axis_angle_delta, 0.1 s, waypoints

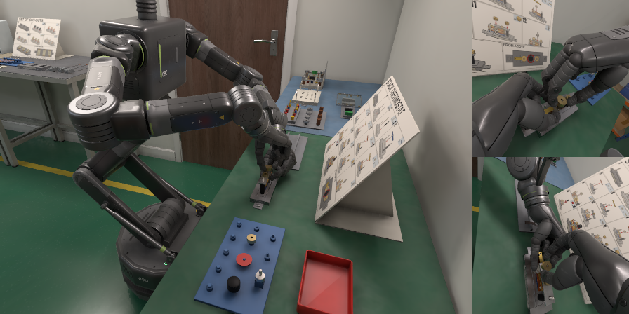R 510 -270 69, -1 0 -100, 59 81 0, 19, tips 15 30 124, 24 64 125, 7 63 125, -10 40 65, -21 39 59. L 514 -266 34, -32 -82 -47, -93 36 0, 6, tips 16 -31 125, 16 -60 125, 7 -44 65, -10 -42 57, -21 -41 52. Base. Camera 628 -962 491, -25 83 -50, 95 30 1

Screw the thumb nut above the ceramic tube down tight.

right position: 0.0 0.0 -0.1; rotation: 0.11 -0.08 0.99 2.8; gripper: 1.0; thumb: 0.0 0.1 -0.1; index: 0.0 -0.6 0.0; middle: 0.0 -0.6 0.0; ring: 0.0 0.0 0.1; little: 0.0 0.0 0.1
left position: 0.1 0.0 0.1; rotation: -0.59 0.67 -0.44 0.8; gripper: 0.0; thumb: 0.0 -0.9 -0.2; index: 0.0 0.4 -0.1; middle: 0.0 0.0 0.0; ring: 0.0 0.0 0.0; little: 0.0 0.0 0.0
base: 0.0 0.0 0.0
